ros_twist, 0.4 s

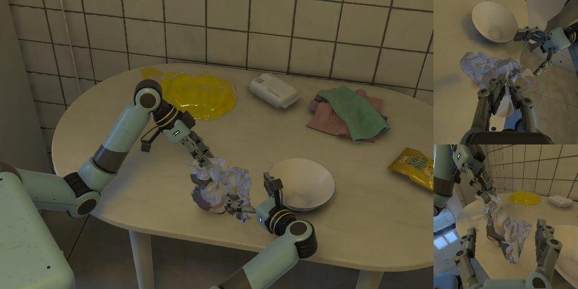R 639 65 152, 3 98 -17, 100 -3 -1, 104. L 594 171 183, 39 -52 -76, -49 -82 31, 1. Camera 15 -733 1234, 41 61 -68, 83 -55 1

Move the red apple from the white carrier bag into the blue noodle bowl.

right_twist: {linear: {x: 0.000, y: 0.000, z: 0.000}, angular: {x: 0.00, y: 0.00, z: 0.00}}
right_gripper: {position: 0.104}
left_twist: {linear: {x: 0.065, y: 0.000, z: -0.005}, angular: {x: 0.00, y: 0.00, z: 0.00}}
left_gripper: {position: 0.000}
